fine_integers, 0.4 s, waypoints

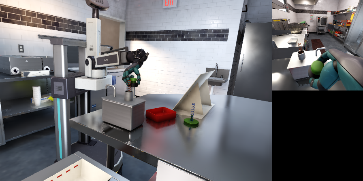R 490 -420 1074, 38 -45 -81, -76 -65 0, 47, tips 15 16 122, 23 78 123, 6 79 123, -8 28 64, -17 31 56. Base. Camera 719 -1346 1241, -22 95 -22, 97 23 6
48967,-42009,107362,25100,-11656,8109,4713,1532,1629,12198,2278,7771,12283,558,7912,12316,-776,2836,6408,-1683,3063,5613,0,0,0

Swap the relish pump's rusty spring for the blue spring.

48871,-40764,96093,24260,-13004,7606,3226,1891,5335,10894,2112,5959,11988,524,5691,11678,-795,2849,6255,-1633,3064,5684,6,0,3
